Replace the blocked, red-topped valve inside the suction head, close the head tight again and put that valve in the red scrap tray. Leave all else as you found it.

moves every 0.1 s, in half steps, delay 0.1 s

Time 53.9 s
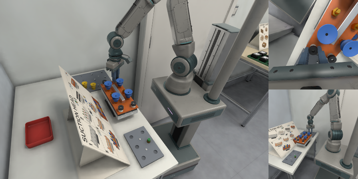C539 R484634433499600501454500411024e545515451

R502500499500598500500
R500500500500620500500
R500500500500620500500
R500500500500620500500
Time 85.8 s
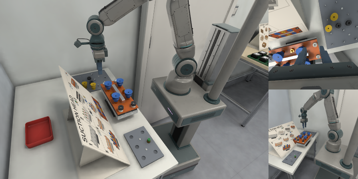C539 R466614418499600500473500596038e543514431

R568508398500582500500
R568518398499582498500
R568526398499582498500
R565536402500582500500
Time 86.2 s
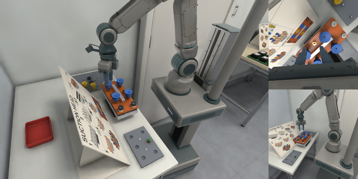C539 R481616397499600501530499595038e551512424

R561542409498582501500
R548542431498582501500
R531534454497578499500e488506479
R515520478499550498500
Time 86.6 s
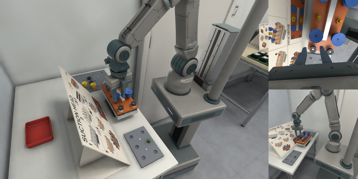C539 R493624378499600501578500562038e552512418

hold
hold
R500498500498500501500
hold
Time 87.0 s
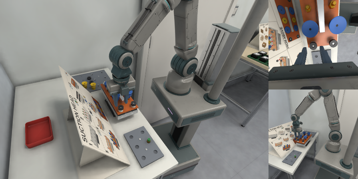C539 R495627375500600500590500544038e550513416

hold
R501514502500542500500
R501528502500586500500
R500538500500604500500
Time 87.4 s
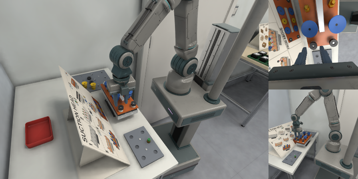C539 R495627375500600500594501534038e550513416

R499536498500598500500
R500524500500562500500
R500508500500524500463
hold
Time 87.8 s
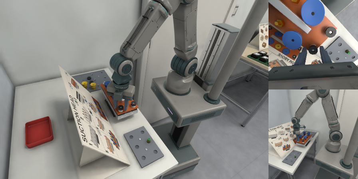C539 R495634375500600500596500470038e548515411

hold
hold
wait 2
R500500500500450500500
R500500500500402500500
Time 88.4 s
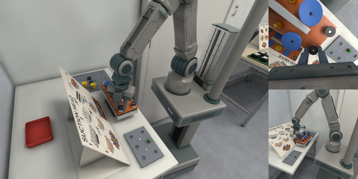C539 R495634375500600500595500469026e548515411

R500500500500382500500
R500498500500382500500
R500498500500380500500
R500498500500380500500
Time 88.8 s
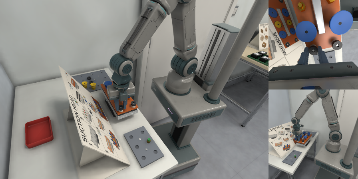C539 R495634375500600500590500544026e546515414

R500498500500380500500
R500498500500380500500
R500498500500380500500e485502522
R500498500500380500500
